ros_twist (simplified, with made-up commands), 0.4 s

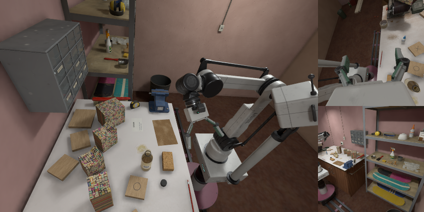R 398 256 465, -34 68 -65, 94 24 -24, 126. Base. Camera 695 584 942, -17 -74 -65, -98 10 14

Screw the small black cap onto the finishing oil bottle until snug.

twist: {linear: {x: 0.000, y: 0.000, z: 0.000}, angular: {x: 0.00, y: 0.00, z: 0.00}}
gripper: {position: 0.126}
cmd_vel: {linear: {x: 0.000, y: 0.219}, angular: {z: -0.002}}
